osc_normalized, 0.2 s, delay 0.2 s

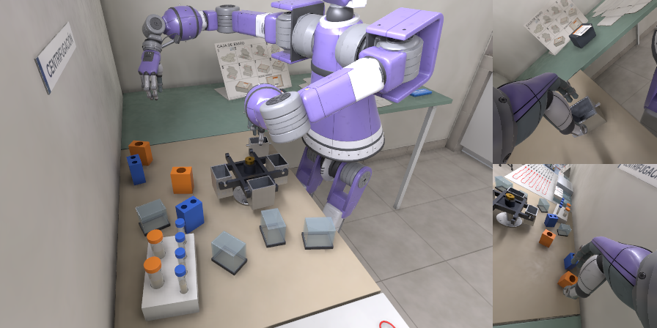R 410 -432 250, 0 0 -100, 64 77 0, 51, tips 15 14 124, 24 80 125, 7 80 126, -10 40 66. L 129 -201 91, 1 0 -100, 43 90 0, 59, tips 15 -9 125, 24 -84 126, 6 -84 126, -10 -40 66. Base. Camera 733 610 657, -46 -68 -56, -83 56 0

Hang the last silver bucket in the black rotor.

[0.000, 0.000, 0.000, 0.000, 0.000, 0.000, -0.07, 0.000, 0.000, 0.000, 0.000, 0.000, 0.000, 0.000, 0.000, 0.000, 0.000, 0.000, 0.000, -0.004, 0.001, -0.038, 0.000, 0.000, 0.000, -0.03, 0.000, -0.007, 0.000, 0.000, 0.014, 0.000, 0.000, 0.018, 0.000, 0.000, 0.000, 0.000, 0.000, 0.000, 0.000]
